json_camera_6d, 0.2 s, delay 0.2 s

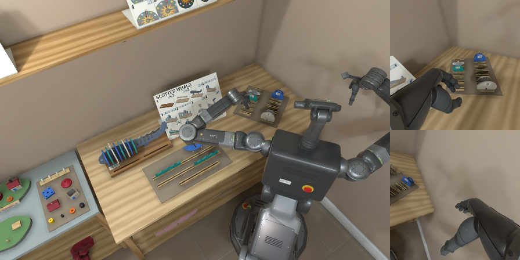R 767 -172 1314, 5 61 79, 37 -74 56, 96, tips 15 -12 123, 21 106 124, 4 106 125, -13 107 122, -28 104 102. L 311 -145 1577, 45 57 69, -7 79 -61, 20, tips 15 -29 124, 24 -64 125, 6 -64 125, -10 -40 66, -21 -39 60. Base. Camera 1360, -4 -62 -79
{"right": {"position": [0.767, -0.172, 1.314], "rotation": [-0.929, -0.263, 0.262, 0.368, -0.744, 0.557], "gripper": 0.096, "thumb": [0.015, -0.012, 0.123], "index": [0.021, 0.106, 0.124], "middle": [0.004, 0.106, 0.125], "ring": [-0.013, 0.107, 0.122], "little": [-0.028, 0.104, 0.102]}, "left": {"position": [0.311, -0.145, 1.577], "rotation": [0.893, -0.228, -0.388, -0.066, 0.787, -0.614], "gripper": 0.020, "thumb": [0.015, -0.029, 0.124], "index": [0.024, -0.064, 0.125], "middle": [0.006, -0.064, 0.125], "ring": [-0.010, -0.040, 0.066], "little": [-0.021, -0.039, 0.060]}, "base": [0.000, 0.000, 0.000]}

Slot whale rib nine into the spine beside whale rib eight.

{"right": {"position": [0.768, -0.173, 1.315], "rotation": [-0.929, -0.263, 0.261, 0.367, -0.745, 0.557], "gripper": 0.096, "thumb": [0.015, -0.012, 0.123], "index": [0.021, 0.106, 0.124], "middle": [0.004, 0.106, 0.125], "ring": [-0.013, 0.107, 0.122], "little": [-0.028, 0.104, 0.102]}, "left": {"position": [0.423, -0.156, 1.622], "rotation": [0.811, 0.028, -0.585, -0.415, 0.732, -0.541], "gripper": 0.020, "thumb": [0.015, -0.030, 0.124], "index": [0.024, -0.065, 0.126], "middle": [0.006, -0.064, 0.125], "ring": [-0.010, -0.040, 0.066], "little": [-0.022, -0.039, 0.059]}, "base": [0.000, 0.000, 0.000]}
